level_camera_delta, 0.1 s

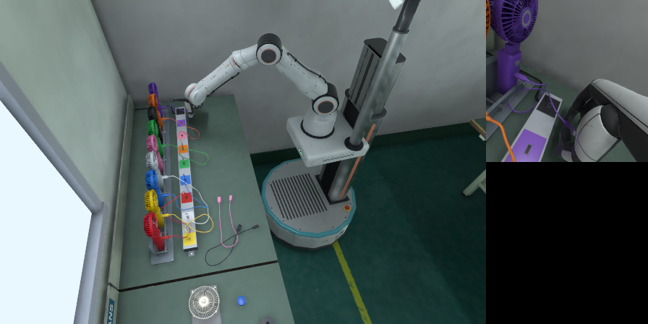R -312 1102 1274, -16 99 4, -12 -6 99, 3, tips 25 49 155, 26 82 157, 9 63 93, -14 59 83, -31 58 75. Base. Camera 1137, -1 77 64, 100 1 0

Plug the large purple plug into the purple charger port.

R494506497500500500497t501504499i501497499m500500501r500500500l501499500 B500500500
